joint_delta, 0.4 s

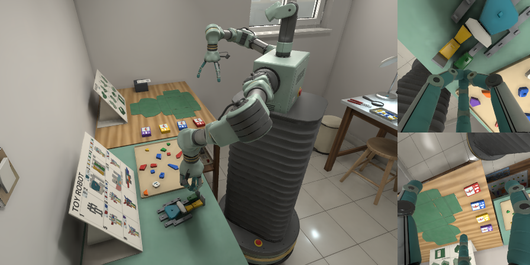R joints 102 29 -82 108 -119 124 128, 441 -102 310, 0 0 -100, 0 100 0, 142, tips 0 -82 147, 71 41 147, -71 41 147. L joints 62 113 -100 128 -123 64 52, 160 520 65, 0 0 -100, 65 76 0, 0, tips 0 6 145, 5 -3 146, -5 -3 146. Torso joints 395. Base. Camera -230 1049 748, 47 -70 -54, -83 -55 -1

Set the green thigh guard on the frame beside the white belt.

R499499500500500500500500 L499502505500504504496536t500478486i472516476m527517476 B500500500
